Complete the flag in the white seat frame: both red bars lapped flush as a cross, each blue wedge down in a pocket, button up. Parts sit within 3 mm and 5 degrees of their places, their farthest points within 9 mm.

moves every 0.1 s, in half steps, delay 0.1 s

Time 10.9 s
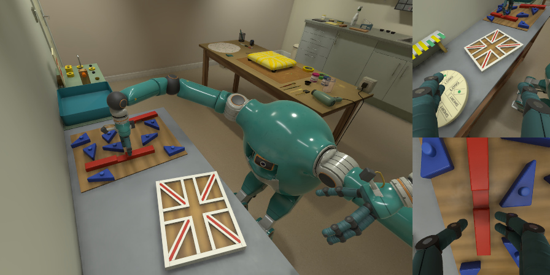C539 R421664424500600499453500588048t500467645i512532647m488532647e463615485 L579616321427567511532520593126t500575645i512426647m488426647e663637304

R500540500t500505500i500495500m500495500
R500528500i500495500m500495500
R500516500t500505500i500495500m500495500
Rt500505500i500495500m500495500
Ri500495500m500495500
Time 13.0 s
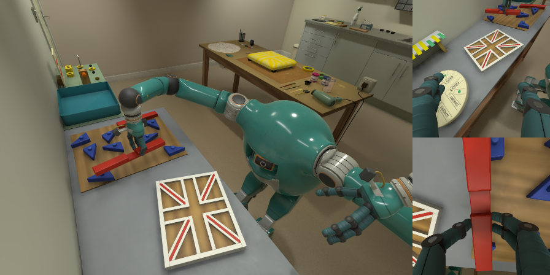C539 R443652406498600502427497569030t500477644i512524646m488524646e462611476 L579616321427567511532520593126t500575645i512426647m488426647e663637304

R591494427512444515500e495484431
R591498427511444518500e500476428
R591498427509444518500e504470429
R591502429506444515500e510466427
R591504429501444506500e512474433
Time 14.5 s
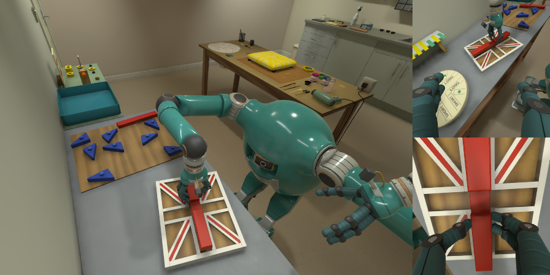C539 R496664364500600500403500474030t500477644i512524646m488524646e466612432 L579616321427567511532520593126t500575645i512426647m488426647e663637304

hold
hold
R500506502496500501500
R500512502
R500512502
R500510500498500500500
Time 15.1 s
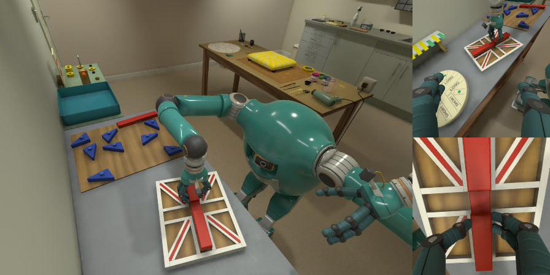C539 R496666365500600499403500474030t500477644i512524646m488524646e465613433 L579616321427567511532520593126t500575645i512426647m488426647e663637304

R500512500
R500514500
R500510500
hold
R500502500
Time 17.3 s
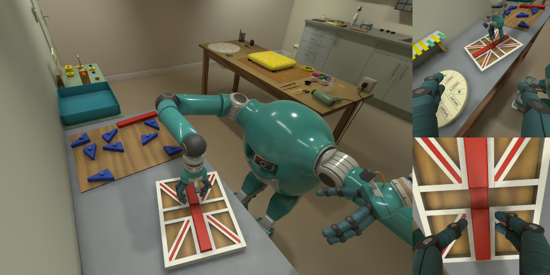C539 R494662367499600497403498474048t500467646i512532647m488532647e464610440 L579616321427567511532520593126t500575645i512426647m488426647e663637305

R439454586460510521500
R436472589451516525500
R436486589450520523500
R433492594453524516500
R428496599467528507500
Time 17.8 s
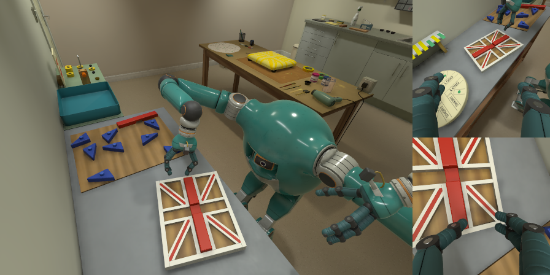C539 R477653389477588459404472494048t500467646i512532647m488532647e465609487 L579616321427567511532520593126t500575645i512426647m488426647e663638305

R424498604485532498500
R420498605497534495500
R418500606499534494500
R418500608499536496500
R422500607499536496500e569488561
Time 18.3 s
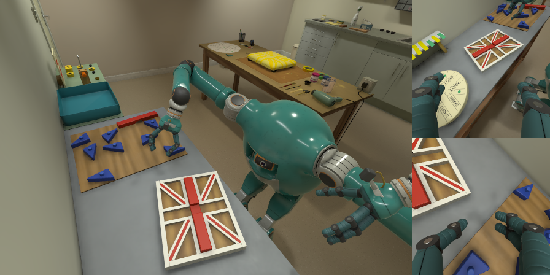C539 R456653417466584458407475526048t500467646i512532647m488532647e487603518 L579616321427567511532520593126t500575645i512426647m488426647e663638305

R424500606497536497500
R422498607498536499500
R423500609498536499500
R425500608496534499500
R425500608495534497500
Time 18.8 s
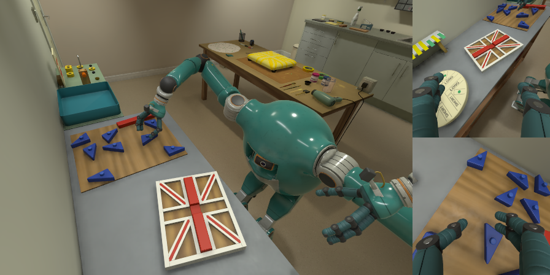C539 R435652446455584469420478556048t500467646i512532647m488532647e502600528 L579616321427567511532520593126t500575645i512426647m488426647e663638304

R425500608496534491500e517502510
R429504601502530475500e480510493
R432504590510526458500e438514468
R441508575519520452500
R448514565521514453500
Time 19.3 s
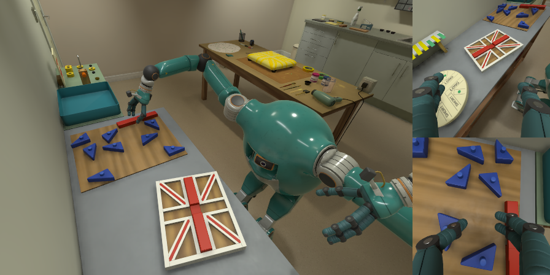C539 R415653474469593483436492576048t500467646i512532647m488532647e493602523 L579616321427567511532520593126t500575645i512426647m488426647e663638304

R453520559520510458500
R453534559518508464500
R460544552514504476500
R475542533509502487500
R489530513
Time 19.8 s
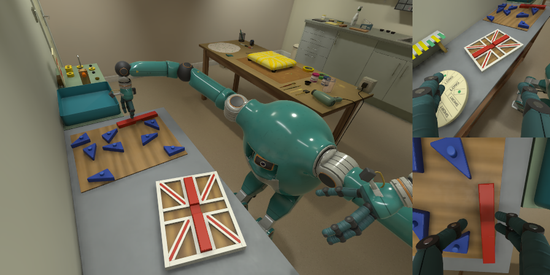C539 R404661490500600499440501580048t500467646i512532647m488532647e476610508 L579616321427567511532520593126t500575645i512426647m488426647e663638304

R497516503
hold
hold
hold
hold
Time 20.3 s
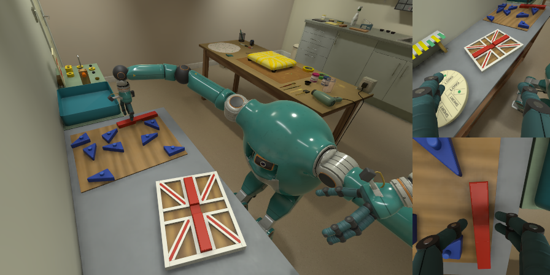C539 R403664491500600500441500580048t500467646i512532647m488532647e476610508 L579616321427567511532520593126t500575645i512426647m488426647e663638304

R500518498
R499534496500498500500t500505500i500495500m500496500
R500536498t500506500i500494500m500495500
R500528500m500495500
R500516500t500506500i500494500m500495500
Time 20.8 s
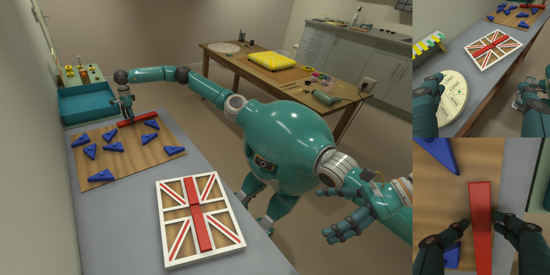C539 R403671490500600500440500580039t500472646i512527647m488528647e476612508 L579616321427567511532520593126t500575645i512426647m488426647e663638304

R500506500t500506500i500494500m500495500
Rt500506500i500494500m500495500
Rt500502499i500499499m500499500
Rt500514495i500489496m500490497
Rt500527488i500479492m500481493
Rt500535482i500472489m500473489
hold
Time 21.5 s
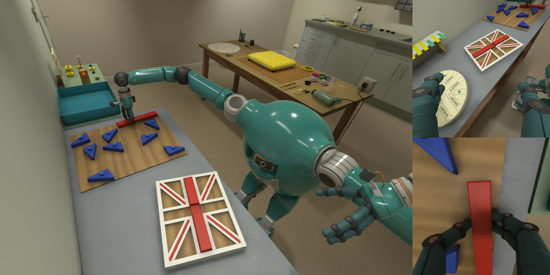C539 R403672490500600500440500580030t500477645i512524646m488524646e476612508 L579616321427567511532520593126t500575645i512426647m488426647e663638304

Ri500472489
R500494500t500532484
R500486498
R503468495
R507448488
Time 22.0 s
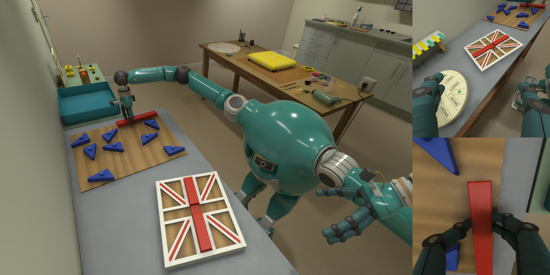C539 R403669490500600500440500580030t500477645i512524646m488524646e476611508 L579616321427567511532520593126t500575645i512426647m488426647e663638304

R523422467502502501500
R538410441505502503500
R553422416509504504500
R561444400510506506500
R567468390507508502500
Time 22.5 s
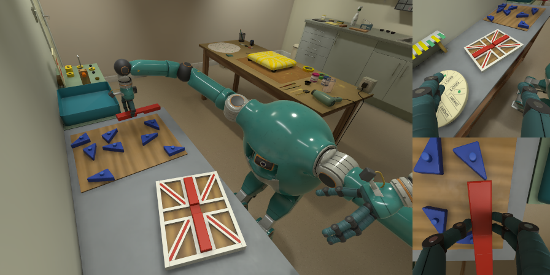C539 R414649472496600506442493581030t500477645i512524646m488524646e478607509 L579616321427567511532520593126t500575645i512426647m488426647e663637304

R568482388500510500500e487494481
R568492388493510496500e483494475
R570498385487510491500e483498473
R568502388484510487500
R568500388482510488500
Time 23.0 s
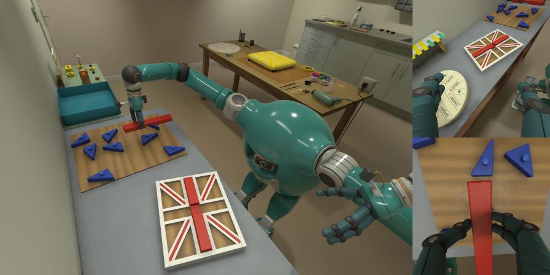C539 R433647442500600500450500587030t500477645i512524646m488524646e473607503 L579616321427567511532520593126t500575645i512426647m488426647e663637304

R568500388481512490500
R568500388481512490500
R569500389483510490500
R568500388483510490500e477504452
R569500389482512492500e480498447
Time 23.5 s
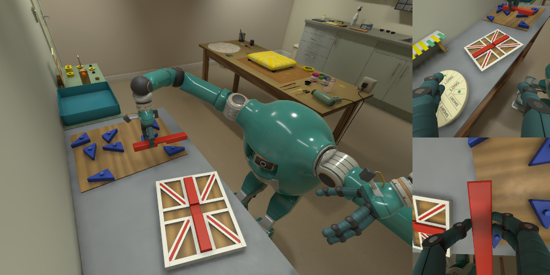C539 R452647411507598483460518590030t500477645i512524646m488524646e467608491 L579616321427567511532520593126t500575645i512426647m488426647e663637304

R571500389482512492500
R569500389484510494500
R566500388488510495500
R570504387502510500500
R570508387518510506500e494484355
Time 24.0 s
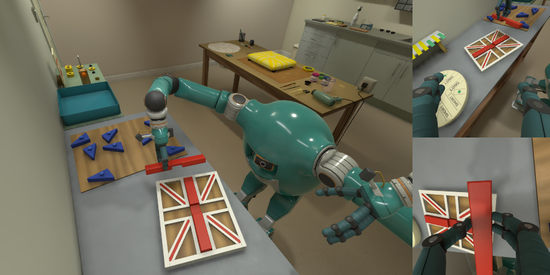C539 R471647380509596473470528591030t500477645i512524646m488524646e461609468 L579616321427567511532520593126t500575645i512426647m488426647e663637304

R570516385532508510500e513478327
R567526390536506513500e536482317
R557544409530504511500e542500351
R543552433518502506500e536508400
R524548463509502502500e520516447
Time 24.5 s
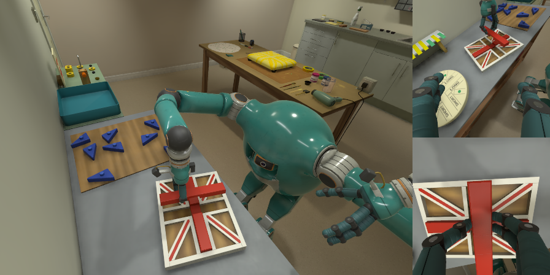C539 R487657355499600499473500596030t500477645i512524646m488524646e469607427 L579616321427567511532520593126t500575645i512426647m488426647e663637304

R511532485
R501520498498500500500
hold
R500500500
hold
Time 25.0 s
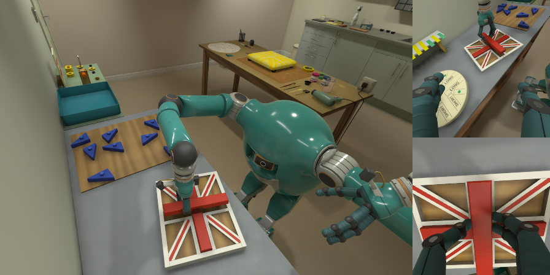C539 R488661353498600500474500596030t500477645i512524646m488524646e470609425 L579616321427567511532520593126t500575645i512426647m488426647e663637304

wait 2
R500506498501500498500
R498512499
R498512500501500498500
R500512500
R500516500t500532485m500473489
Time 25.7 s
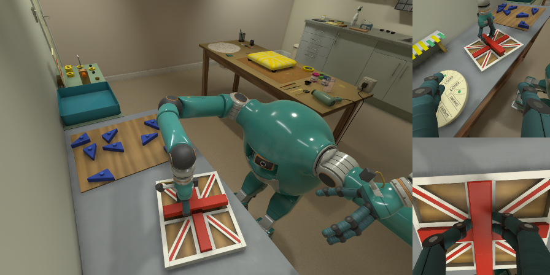C539 R488664353500600500474500596030t500477645i512524646m488524646e470610425 L579616321427567511532520593126t500575645i512426647m488426647e663637304

R500520500
R500520500
R500516500
R500510500
hold
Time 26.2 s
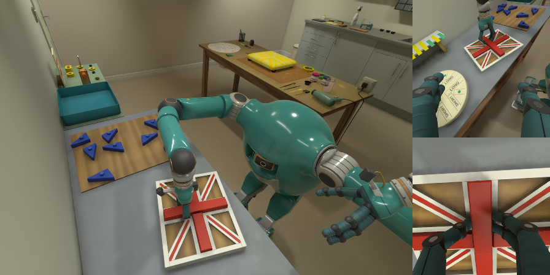C539 R488668353500600501474499596030t500477645i512524646m488524646e469613425 L579616321427567511532520593126t500575645i512426647m488426647e663637304

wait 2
R500500500t500517494i500485495m500485495
R500502500t500499500i500499500m500499500
Rt500499500i500501500m500501500
Rt500498500i500503500m500503500
Rt500498500i500504500m500504500
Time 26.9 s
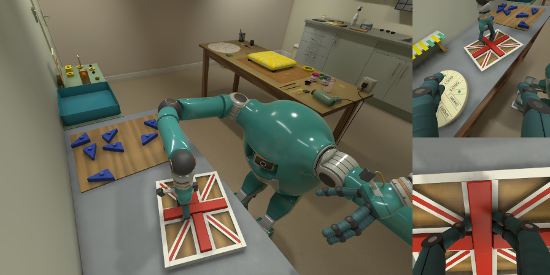C539 R488669353500600500474500596034t500474645i512526647m488526647e469613425 L579616321427567511532520593126t500575645i512426647m488426647e663637304

Rt500494500i500506500m500506500
Rt500493500
Rm500503500
R500496500
R500492500
